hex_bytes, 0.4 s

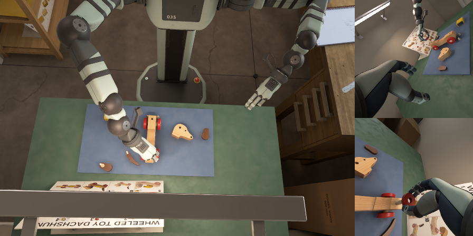R -48 922 180, 0 100 1, 79 1 -62, 31, tips 12 17 104, 20 59 106, 5 61 105, -8 36 47. L 343 878 372, -23 94 -26, 61 35 72, 62, tips 13 -2 105, 20 -77 105, 5 -76 105, -8 -34 55. Base. Camera 1065, 6 95 32, 100 -6 0

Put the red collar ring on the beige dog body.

80781A8967FE7EB7FFCE880080F7FA8008008008027F48008008008008027FA8028008008003A6800800800800800800800800800800800800800800800
